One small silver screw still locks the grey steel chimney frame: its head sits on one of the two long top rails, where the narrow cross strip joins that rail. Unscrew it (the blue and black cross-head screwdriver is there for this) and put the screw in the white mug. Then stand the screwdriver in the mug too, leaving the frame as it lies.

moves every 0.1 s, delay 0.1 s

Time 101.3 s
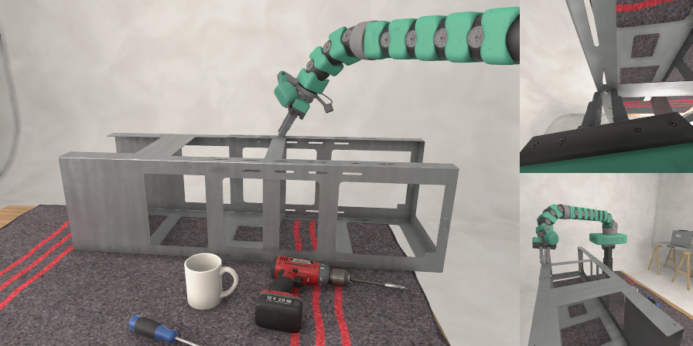C518 R516564546453587515497515401017e580497487

R506492498498515501500
R503494500498524501500
R500497499497529501500
R501497500497530501500
R502497500497530502500
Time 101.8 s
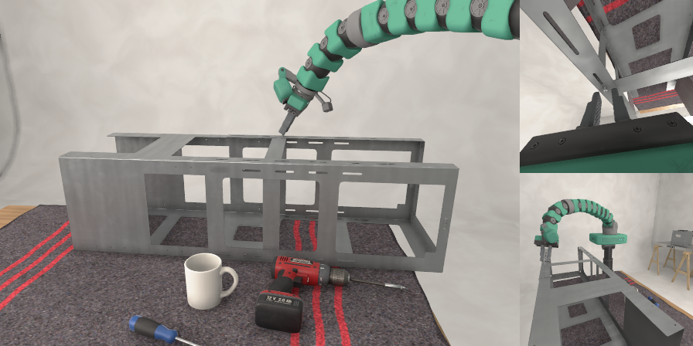C518 R517562545459587527461510409020e576485481

R500497500498530502500
R501498499498530502500
R500498500499530502500
R500498502499530502500
R500498501499530502500
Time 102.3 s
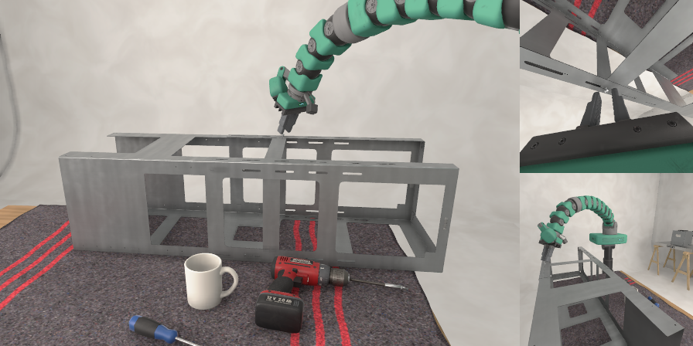C518 R518562545474587541418503443020e567480473

R501498501500530503500
R501498500500530503500
R501498500500530503500
R500498501500529503500e478520491
R502500500500525502500
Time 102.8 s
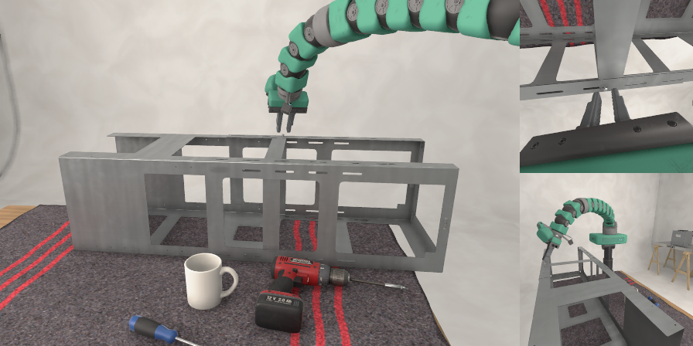C518 R517561545493587548400495494020e556485466

R501498501500520501500
R501499499500512500500
R500500499
hold
hold
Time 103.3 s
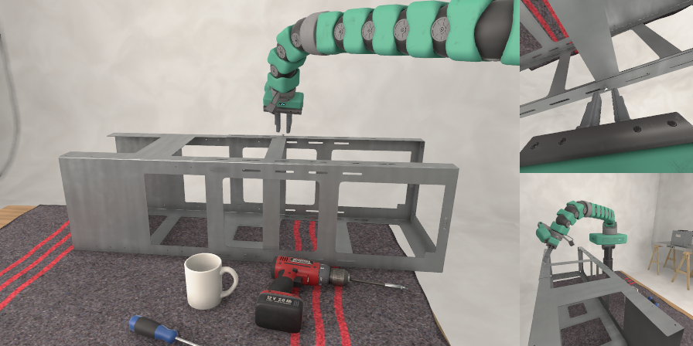C518 R517561545503588548402493518020e549494464

hold
hold
R501503502500500500496
R501507504500500500495
R501509505
R500506504
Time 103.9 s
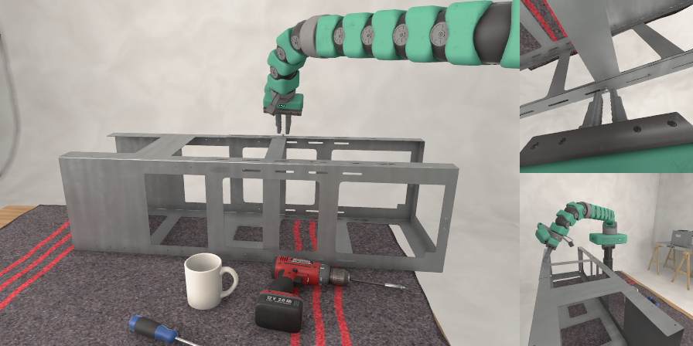C518 R518563546503588548402494518015e549497465

hold
R500501502
hold
hold
hold
R501502502
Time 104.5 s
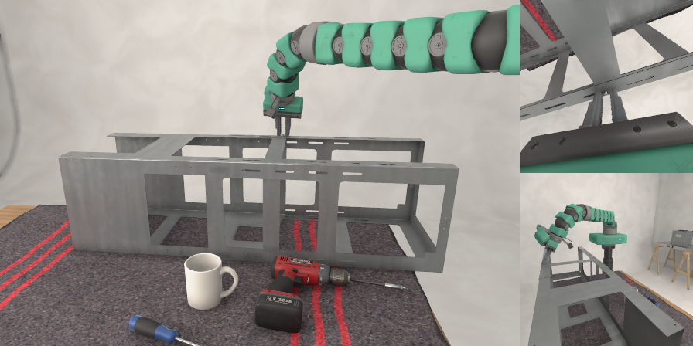C518 R517564547503588548402494518015e549500466

hold
hold
hold
R501502501500500501495
hold
R501502501500500500497
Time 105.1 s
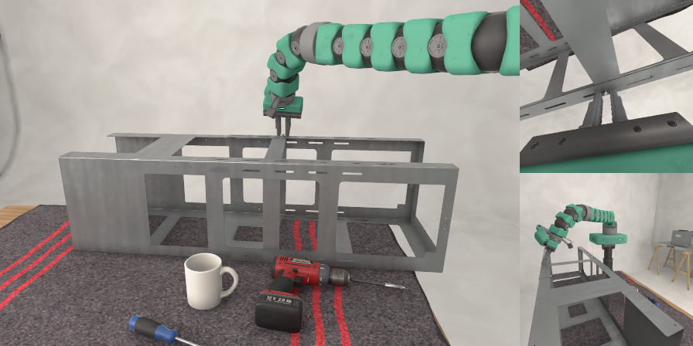C518 R518564547503588548402494518011e549500466

hold
R501502501500500500497
hold
hold
hold
R501501501500495500500
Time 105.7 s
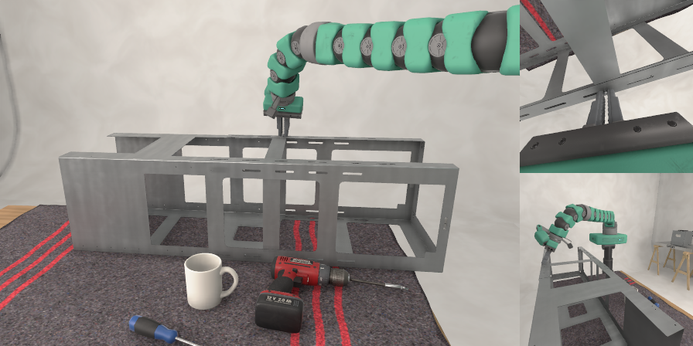C518 R517564547503587548402494518007e549500466

R500501501500490499500
R500501501500484498500
R500501501500479497500
R500501501500475497500
R499501500500473497500
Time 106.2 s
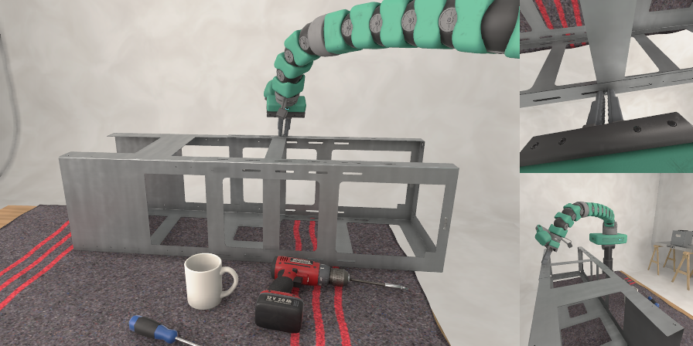C518 R517565547493587548400497491007e554492467

R499501500500472497500
R499501499501472497500
R500501499501472497500
R500501498501471496500
R500501498502471497504
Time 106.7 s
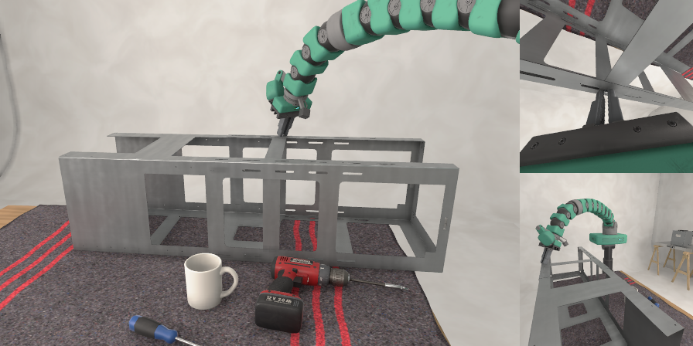C518 R516564547475587542418503443008e564485473

R500501498502471497500
R500501498502472497500
R500501499502472497500e521515516
R500501499503471497500
R500501498503472498500
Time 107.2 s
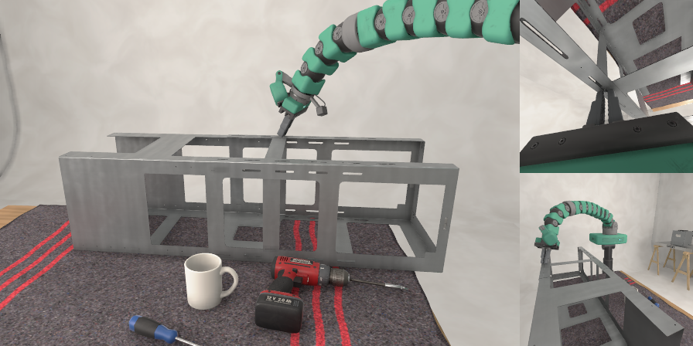C518 R516564546461587528457510410007e574488481

R500501498503475499500
R500501499502479499500
R500501499502484499500
R500501500502489500500
hold
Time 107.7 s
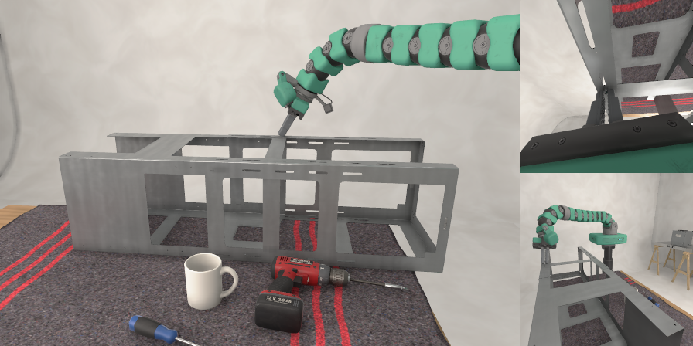C518 R516564546454587515494514401008e582500487

R500501500
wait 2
R500500500
R500499500
R500497500
R500496500
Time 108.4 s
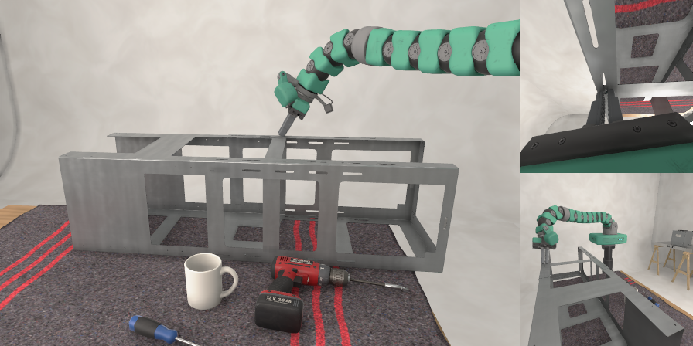C518 R516564546453587514497515401007e582503488

R500495500
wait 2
R500498500
R500500500
hold
R500501500
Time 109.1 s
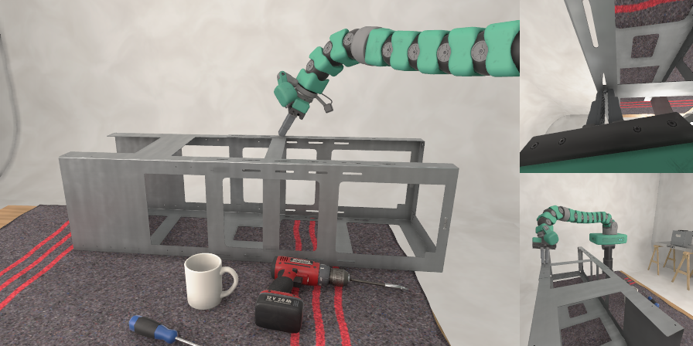C518 R516564546454587515497515401007e582503488

hold
hold
R500501500500500500510
hold
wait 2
R500501498
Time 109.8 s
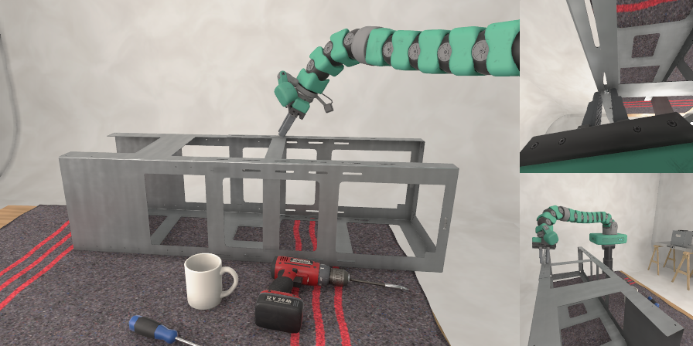C518 R516564546453587515497515401017e582503488

hold
hold
R502496498499502500500
R504492497499506500503e505483497
R505492498499513501500e504476493
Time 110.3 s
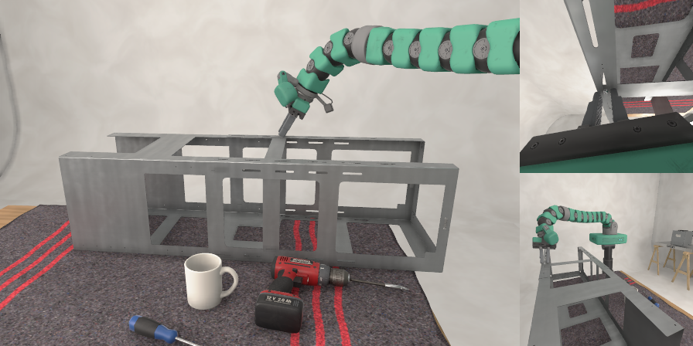C518 R516564546454587515496515401017e582501487

R504495500498520501500e495471489
R502497500497525501500e486469486
R501496500497528501500
R502498500497530502500
R500497500498530502500
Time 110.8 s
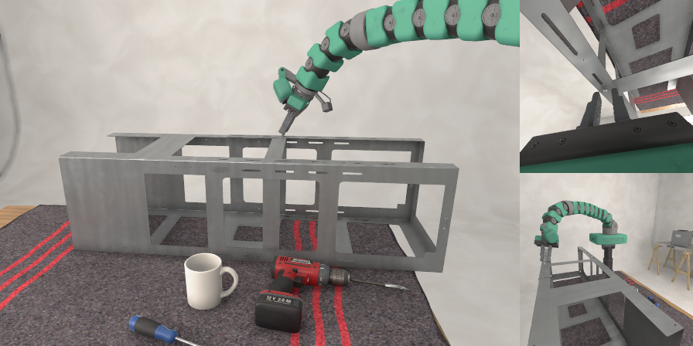C518 R517562545460587527460510409020e579487482

R501498499498530502500
R501498500498530502500
R501498500499530502500
R500499500499530502500
R500498500499530502500
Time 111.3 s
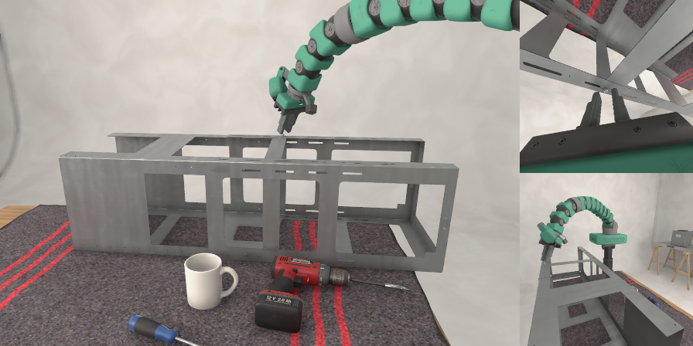C518 R518562545474587541418502443020e567481473

R500498501500531503500
R501498500500531503500
R501498500500530503500
R501498501500527502500
R501500499500522501500e486521498
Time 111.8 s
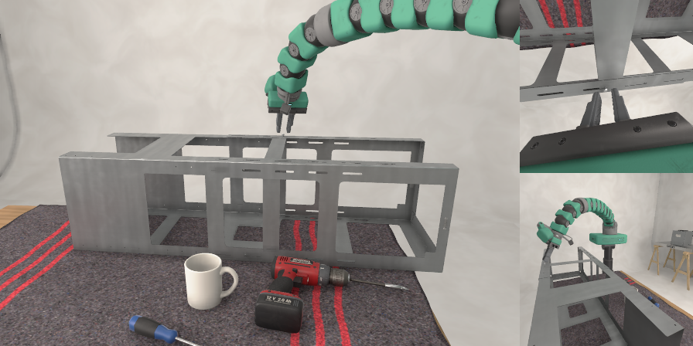C518 R517561545493587548400495495020e556485468

R502498500500514501500
R503499500500506500500
hold
hold
hold
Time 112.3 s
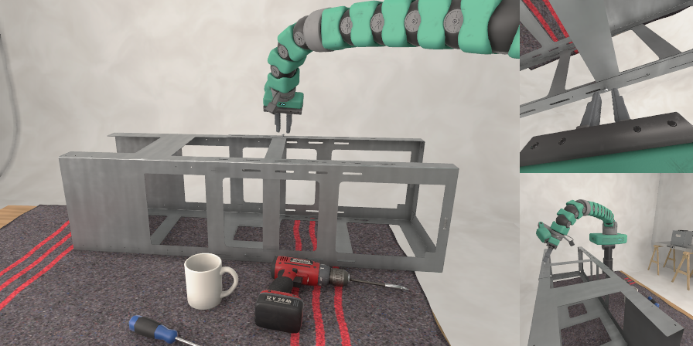C518 R517561545503587548402494518020e552491467

hold
R500501502500504502497
R501503503500508504500
R501504504501507504500
R501502504501505503500
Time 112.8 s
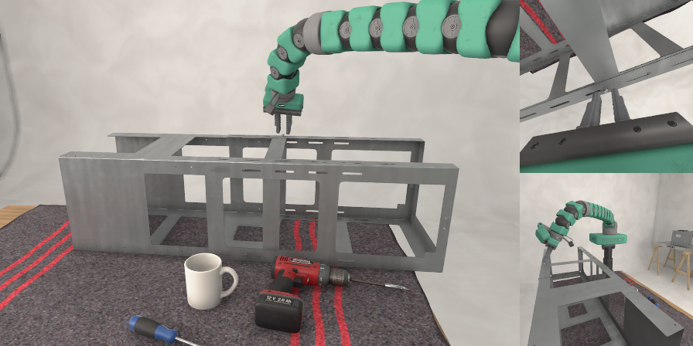C518 R518563546503588548403491523020e552493468

R501503503500503502500
R501504503
hold
R501501500
R501501500500500500497
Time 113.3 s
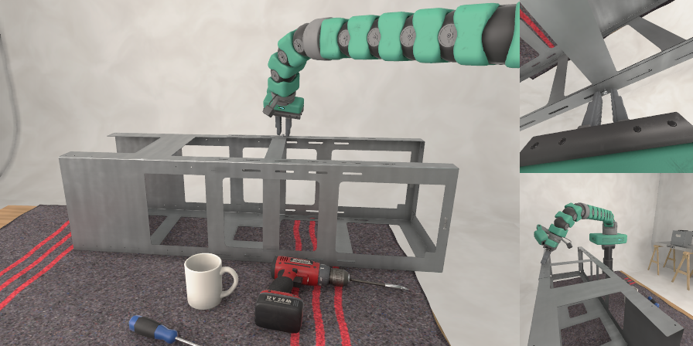C518 R518564547503588548405488528017e552496468

hold
hold
R500500500
hold
hold
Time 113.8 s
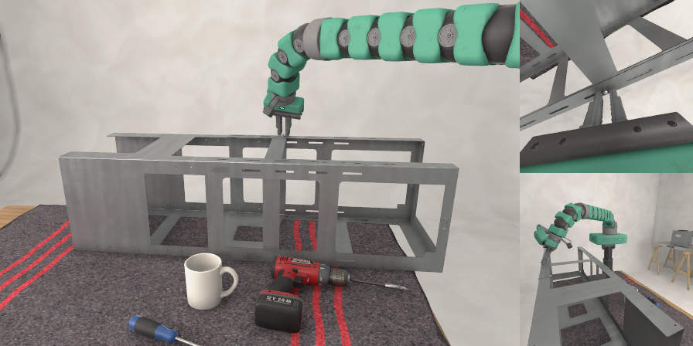C518 R518564547503588548405488528014e552497468

R500500500500500500495
hold
R500500500500500501497
hold
R500500500500500500500
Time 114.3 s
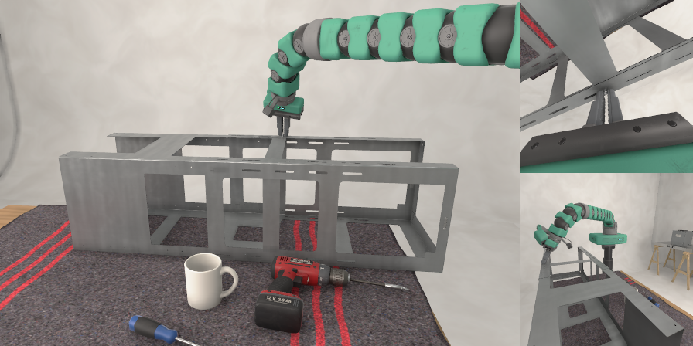C518 R518564547503588548405487528007e552497468

hold
hold
hold
R500500500500495500500
R500500500500489499500
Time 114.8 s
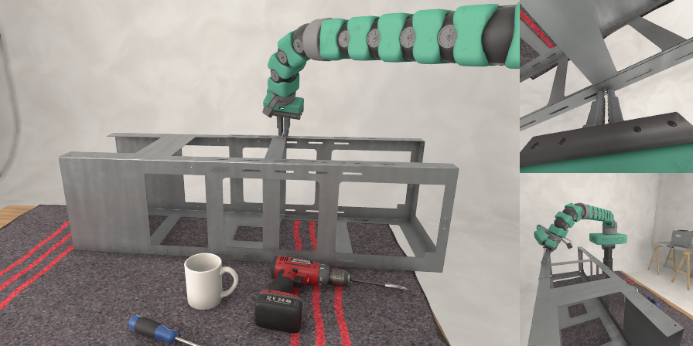C518 R518564547503587548405488528007e552497468

R500500500500483499500
R500500500500479498500
R500499500501476498500
R500499500501474498500
R500499500500473498500
